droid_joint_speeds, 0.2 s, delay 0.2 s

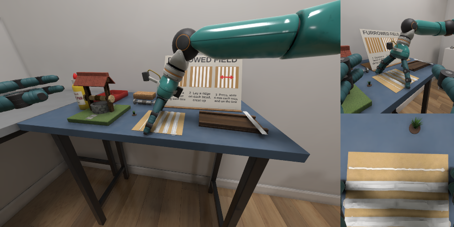R joints 88 40 -66 87 80 -63 74, 551 17 813, 11 41 -90, 98 -20 3, 126, tips 0 -83 141, 12 80 143, -12 81 143. L joints 82 93 -111 118 -123 -59 -84, 427 207 940, 47 -87 13, -88 -47 -1, 99, tips 0 59 146, 12 -58 147, -12 -57 147. Torso joints 423. Base. Head -5 25. Camera 193 -8 989, 90 -8 -42, -9 -100 0

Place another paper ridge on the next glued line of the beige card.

[0.00, 0.00, 0.00, 0.00, 0.00, 0.00, 0.00, 0.00, 0.000, -0.019, -0.010, 0.000, 0.013, -0.008, 0.000, 0.016, -0.010, 0.00, 0.00, 0.00, 0.00, 0.00, 0.00, 0.00, 0.21, 0.000, 0.000, 0.000, 0.000, 0.000, 0.000, 0.000, 0.000, 0.000, 0.000, 0.000, 0.000, 0.00, 0.00, 0.00]
